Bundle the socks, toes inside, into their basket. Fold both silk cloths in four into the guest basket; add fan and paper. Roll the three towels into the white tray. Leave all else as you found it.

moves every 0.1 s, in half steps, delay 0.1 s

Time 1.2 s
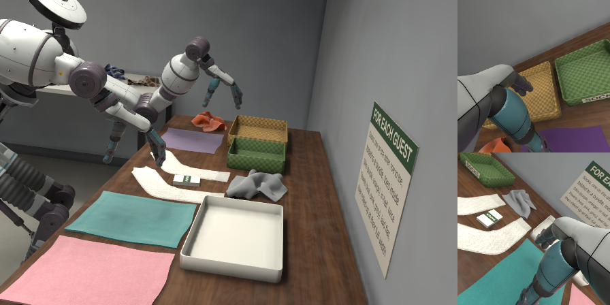C521 R444616532501600500598499517119t521486652i530630654m506630655e310529522 L505610695500600500402500482119t521513652i530370654m506370654e419635746

hold
B498498497
B493493490
B486486480
B480479470
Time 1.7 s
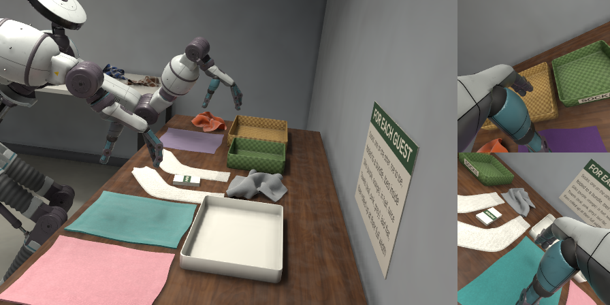C521 R439616527500600500599500515119t521486652i530630654m506630655e305529518 L504611688500600500401500485119t521513652i530370654m506370654e419635740

B474473462
B469469456
B466466453
B465466451
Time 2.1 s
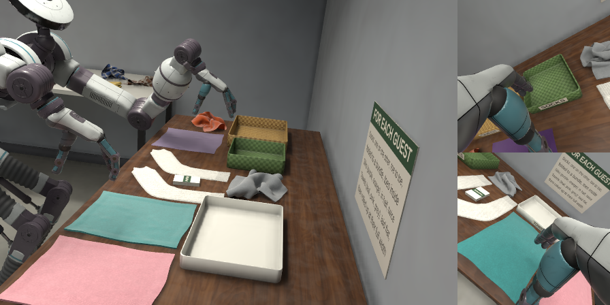C521 R414616500500600500600500505119t521486652i530630654m506630655e284529509 L495610654500600500400500495119t521513652i530370654m506370654e417635720

B466467452
B468469455
B473472460
B478478468
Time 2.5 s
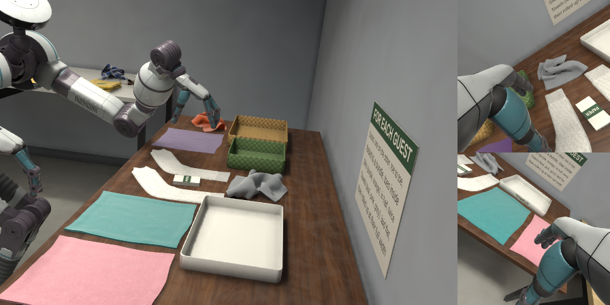C521 R374616468501600500599499490119t521486652i530630654m506630655e243529495 L477610609500600501400500510119t521513652i530370654m506370654e409635682

B484484477
B491491487
hold
hold
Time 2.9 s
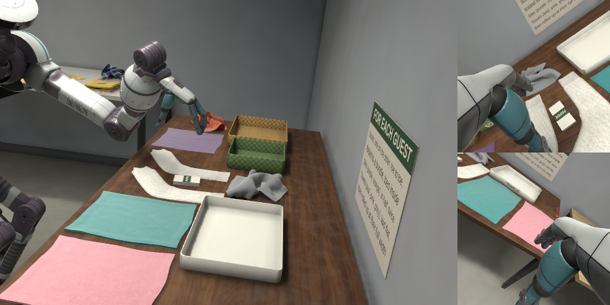C521 R361616460501600500599499485119t521486652i530630654m506630655e231529492 L470610595501600501401501514119t521513652i530370654m506370654e405635671

hold
hold
hold
hold
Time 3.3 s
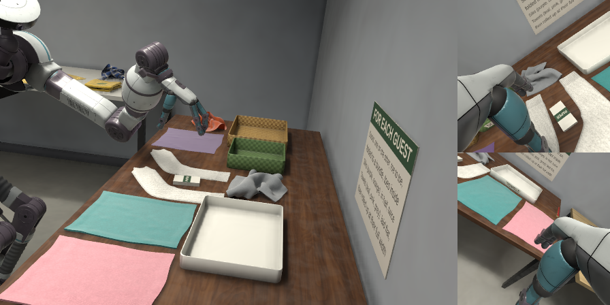C521 R362616460501600500599499486119t521486652i530630654m506630655e232529492 L471610596500600500401500514119t521513652i530370654m506370654e405635672

hold
hold
L490510503500510500500t500499500i500501500m500502500e503502523
L476516505500518500500t500495501i500505501m500505500e505504549
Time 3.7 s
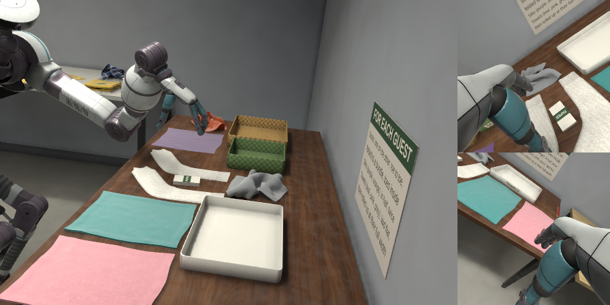C521 R362616460501600500599499486119t521486652i530630654m506630655e232529492 L471610596500600500401500515119t521513652i530370654m506370654e405635672

L470522507500524500500t500492501i500508501m500508500e506504564
L470522507498524501500t500490501i500510501m500510500e506502564
L472524506498524501500t500489500i500510500m500511500e504500565
L472522506498524501500t500489500i500510500m500511500e503496563
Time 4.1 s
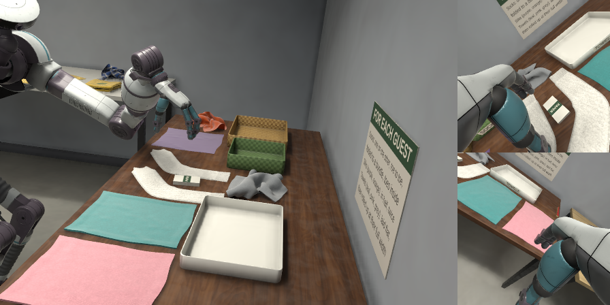C521 R362616460501600500599499486119t521486652i530630654m506630655e231529492 L465615597501600501405501530104t522504653i530381655m506379654e406635682

L470522507498524501500t500489500i500510500m500511500e503494563
L470522507500524503500t500489500i500511500m500511500e502494562
L470524507500524503500t500489500i500511500m500512500e496504548
L471522505498524501500t500489500i500510500m500512500e491514534
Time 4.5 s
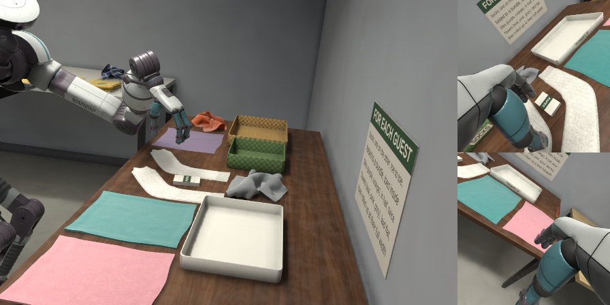C521 R362616460501600500599499486119t521486652i530630654m506630655e231529492 L458620599501600501412500548073t522489653i530396655m506395654e407634697

L471524505497524502500t500490500i500510500m500512500
L472522506498524501500t500499500i500501500m500501500
L472522506500524503500t500489499i500508499m500503499
L470522507500524503500t500501500i500503500m500502500
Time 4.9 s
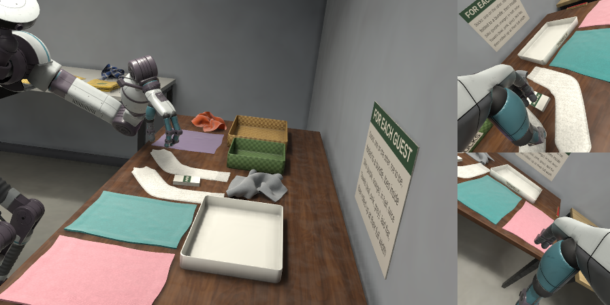C521 R362616460501600500599499486119t521486652i530630654m506630655e232529492 L453624600501600500420501560059t522482653i530403655m506403654e405638701

L470522507498524501500t500497500i500504500
L472522506500524500500t500496500i500504500m500502500
L472524506500524500500t501483498i500511498m500504499
L472522506501524502500t500499500i500499500m500501500
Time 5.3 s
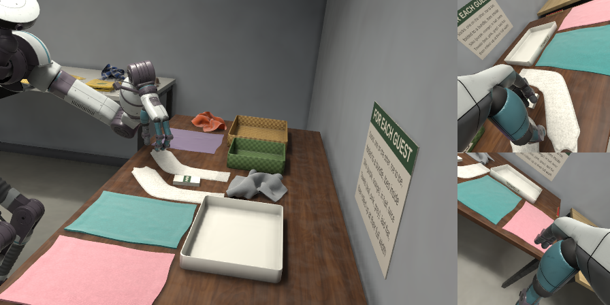C521 R362616460501600500599499486119t521486652i530630654m506630655e231529492 L446629601501600500433500575044t522473653i530411654m506407654e402643707

L472524506500524503500i500496500
L471522505498524501500m500498501
L472522506498524501500
L474520505500522500500
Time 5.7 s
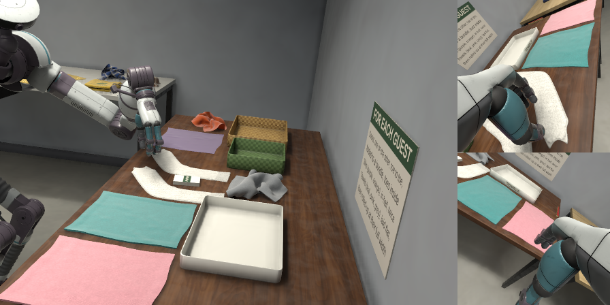C521 R362616460501600500599499486119t521486652i530630654m506630655e231529492 L441633602500600500445500584049t522476653i530407654m506407654e399646710

L482514503501514502500
hold
L500500500
hold
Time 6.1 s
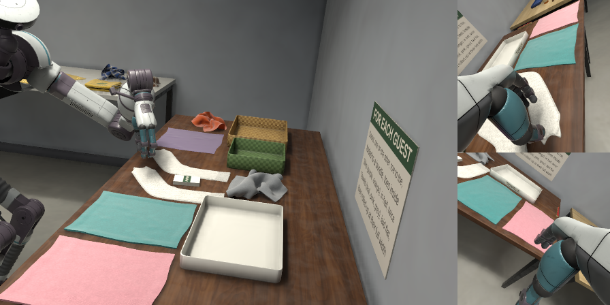C521 R362616460501600500599499486119t521486652i530630654m506630655e232529492 L438635603500600500453500588050t521477653i530407654m506407655e398647712

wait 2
R502502499
R506504498
R509508498e504516489
R512510499501498502500
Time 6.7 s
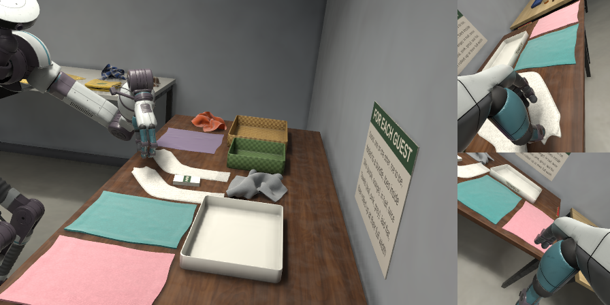C521 R363616460501600500599499486119t521486652i530630654m506630655e232530491 L438635603500600500452499588050t521477653i530407654m506407655e398647712

R513512497503498500500
R518514497e510528480
R522516496502498499500e510536477
R525520496e516538475
